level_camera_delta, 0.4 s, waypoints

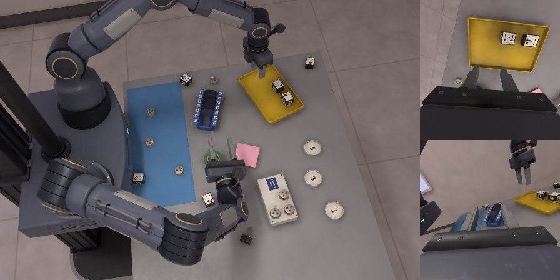R -52 1175 639, -14 -1 99, 96 25 14, 48. L 76 1210 933, 1 100 1, 48 0 -88, 44. Base. Camera 1326, -6 87 48, 100 7 0

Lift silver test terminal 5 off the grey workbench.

R499500500500500500500 L499500500500500500500 B404524501
